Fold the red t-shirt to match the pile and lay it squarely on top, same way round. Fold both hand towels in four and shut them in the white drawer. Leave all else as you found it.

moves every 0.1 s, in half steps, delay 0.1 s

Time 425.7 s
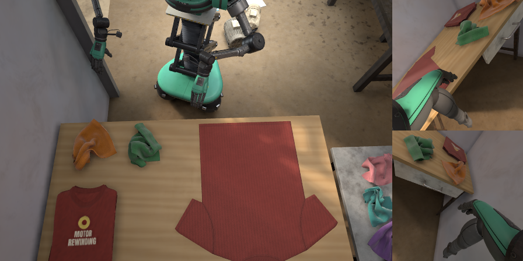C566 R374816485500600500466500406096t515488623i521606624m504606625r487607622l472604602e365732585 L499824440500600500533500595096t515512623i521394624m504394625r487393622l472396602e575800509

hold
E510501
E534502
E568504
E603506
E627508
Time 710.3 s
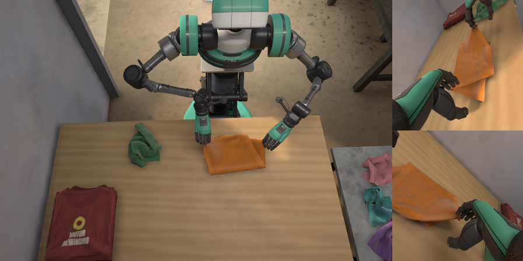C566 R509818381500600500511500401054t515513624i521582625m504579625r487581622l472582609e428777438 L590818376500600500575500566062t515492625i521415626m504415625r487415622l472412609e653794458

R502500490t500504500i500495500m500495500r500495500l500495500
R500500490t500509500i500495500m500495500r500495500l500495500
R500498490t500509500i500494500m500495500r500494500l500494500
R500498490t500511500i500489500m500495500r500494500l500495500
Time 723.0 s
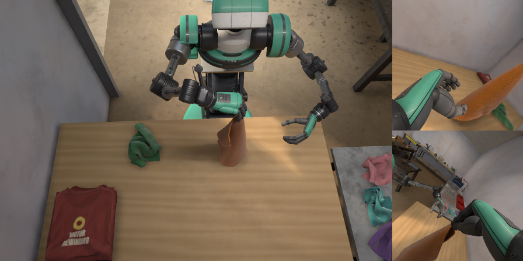C566 R535722363538593500593462501000t515544625i523548625m504550628r487547621l472549609e467748407 L595778369406534499498500600047t515484625i521422626m504422625r487421622l473420610e652801470

R500492502500472500500
R500492502500478500500
R500494502500484500500
R500496502500490500500
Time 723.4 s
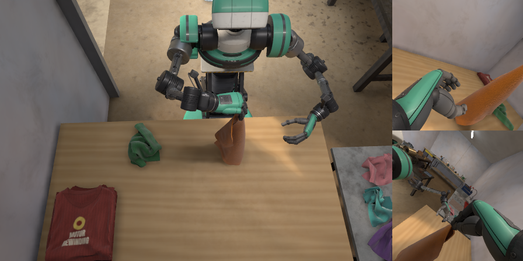C566 R535721364537593506591462516000t515544625i523548625m504550627r487547621l472549609e472743406 L596778369406534499498500600047t515484625i521422626m504422625r487421622l473420610e652801470

hold
hold
hold
hold
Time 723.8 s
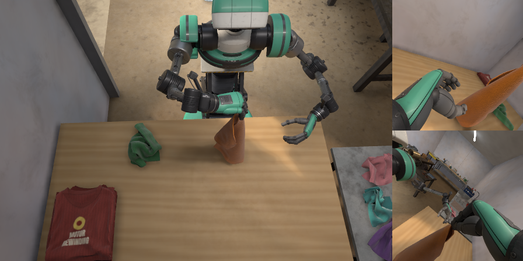C566 R535721364537592507591462518000t515544625i523548625m504550627r487547621l472549609e472743406 L595778369406534499498500600047t515484625i521422626m504422625r487421622l473420610e652801470

hold
hold
hold
hold
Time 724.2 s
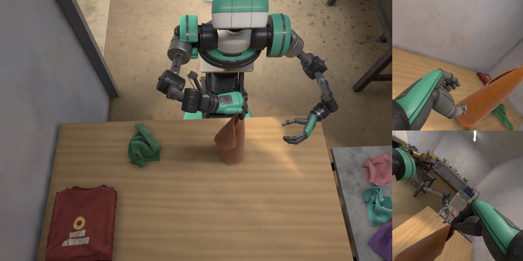C566 R535721364537593507591462518000t515544625i523548625m504550627r487547621l472549609e472743406 L595778369406534499498500600047t515484625i521422626m504422625r487421622l473420610e652801470

hold
hold
hold
hold
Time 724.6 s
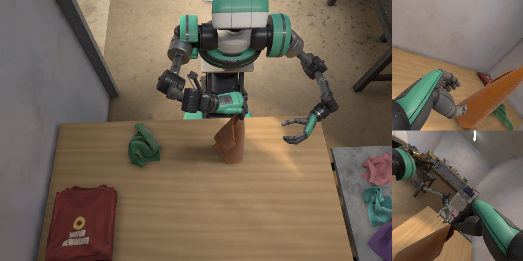C566 R535721364537593507591462518000t515544625i523548625m504550627r487547621l472549609e472743406 L596778369406534499498500600047t515484625i521422626m504422625r487421622l473420610e652801470

hold
hold
hold
hold
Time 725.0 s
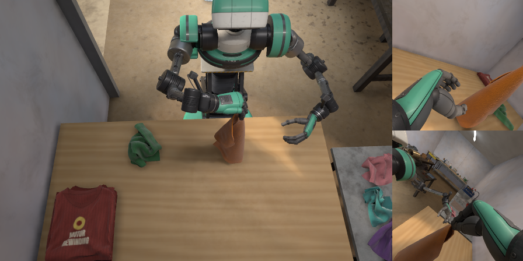C566 R535721364537593507591462518000t515544625i523548625m504550627r487547621l472549609e472743406 L595778369406534499498500600047t515484625i521422626m504422625r487421622l473420610e652801470

hold
hold
hold
hold
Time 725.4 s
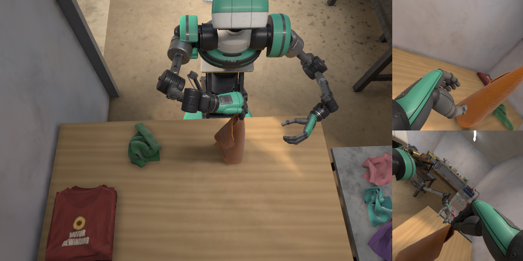C566 R535721364537593507591462518000t515544625i523548625m504550627r487547621l472549609e472743406 L595778369406534499498500600047t515484625i521422626m504422625r487421622l473420610e652801470

hold
hold
hold
hold
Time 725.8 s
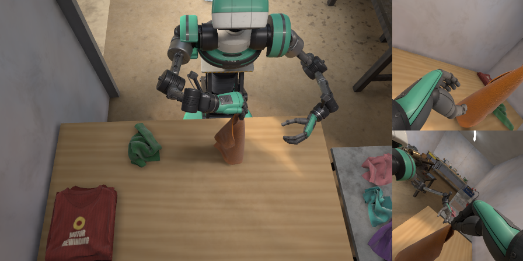C566 R535721364537593507591462518000t515544625i523548625m504550627r487547621l472549609e472743406 L595778369406534499498500600047t515484625i521422626m504422625r487421622l473420610e652801470

hold
hold
hold
hold
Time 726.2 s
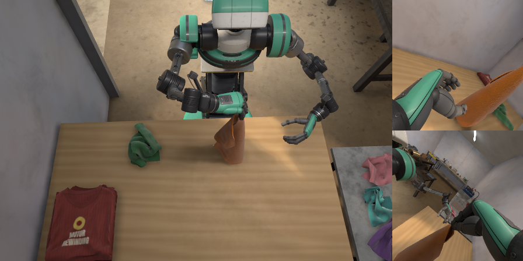C566 R535721364537593507591462518000t515544625i523548625m504550627r487547621l472549609e472743406 L595778369406534499498500600047t515484625i521422626m504422625r487421622l473420610e652801470

hold
hold
hold
hold
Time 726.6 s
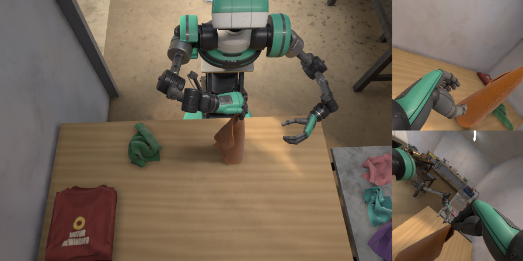C566 R535721364537593507591462518000t515544625i523548625m504550627r487547621l472549609e472743406 L595778369406534499498500600047t515484625i521422626m504422625r487421622l473420610e652801470

hold
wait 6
R498496496500508500500
R496494492500516498500
R494492486500524496500
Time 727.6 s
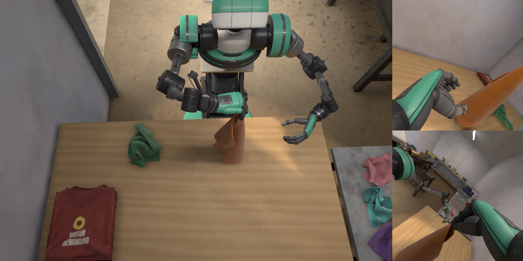C566 R535720363538592505591462513000t515544625i523548625m504550627r487547621l472549609e471743407 L596778369406534499498500600047t515484625i521422626m504422625r487421622l473420610e652801470

R495492482498530496500
R495492478498536496500
R493492478498538496500e464512509
R493492480500536494500e464508509
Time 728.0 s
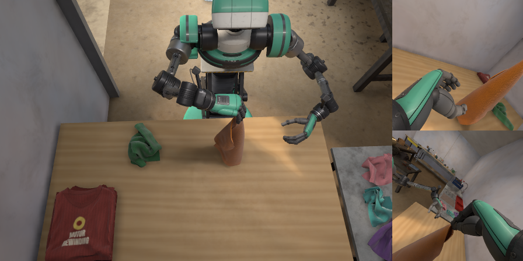C566 R533719358540592496591460493000t515544625i523548625m504550627r487547621l472549609e466746407 L596778369406534499498500600047t515484625i521422626m504422625r487421622l473420610e652801470

R493492480498536494500
R495494478498536494500
R495494478498536496500
R495496478500536496500
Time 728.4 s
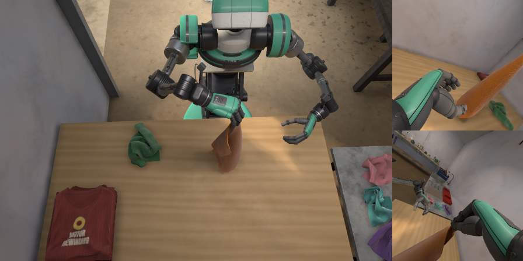C566 R532718354541590485585457471000t515544625i523548625m504550628r487547621l472549609e460747409 L595778369406534499498500600047t515484625i521422626m504422625r487421622l473420610e652801470

R493496478498536496500
R493496478498536494500
R493496478498536494500
R493498476498538496500
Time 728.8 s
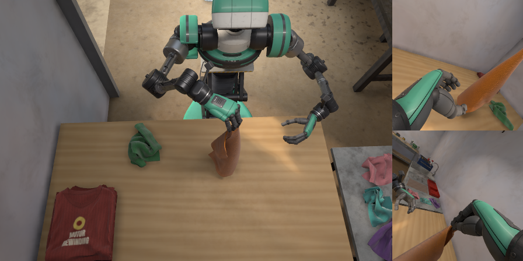C566 R530717348538589475574454451000t515544625i523548625m504550628r487547621l472549609e456748411 L595778369406534499498500600047t515484625i521422626m504422625r487421622l473420610e652801470

R493498476498538498500
R493500476498536498500
R493500474496536498500
R493500472496536498500
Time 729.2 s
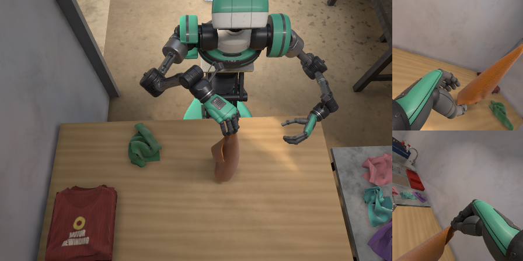C566 R529717343532588464559452435000t514544625i523548625m504551628r487547621l472549609e454747411 L596778369406534499498500600047t515484625i521422626m504422625r487421622l473420610e652801470

R491500472496538498500
R491502470498538498500
R491502470498536498500
R493502470496536500500
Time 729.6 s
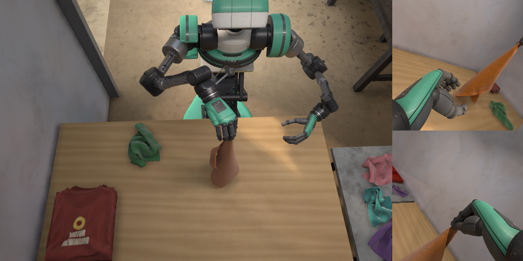C566 R526717337522587456540451423000t514545625i523548625m505551628r487547621l472549609e455745411 L595778369406534499498500600047t515484625i521422626m504422625r487421622l473420610e652801470

R491502472496536500500
R493502474496538500500
R493502476498538498500e514482498
R495504480498536498500
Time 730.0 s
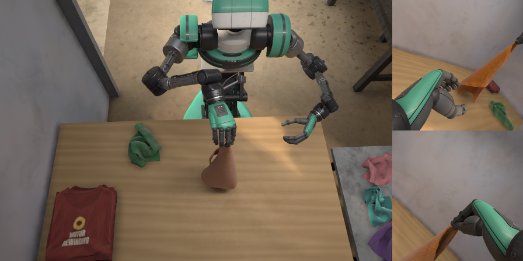C566 R524718331511586450519449416000t514545625i523548625m505551628r487547621l472549609e459743410 L595778369406534499498500600047t515484625i521422626m504422625r487421622l473420610e652801470

R494504484498536498500
R498506488498536500500
R498510494496536500500
R496528514498528500500
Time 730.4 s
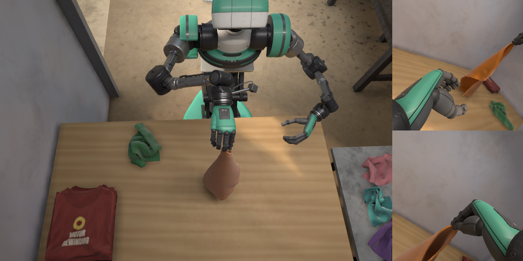C566 R523720328499585448498448415000t514545625i523548625m505551628r487547621l472549609e464740409 L595778369406534499498500600047t515484625i521422626m504422625r487421622l473420610e652801470

R493548534498520500500
R491560546500512500500 L498498500
R492558552500510500500
R494554556
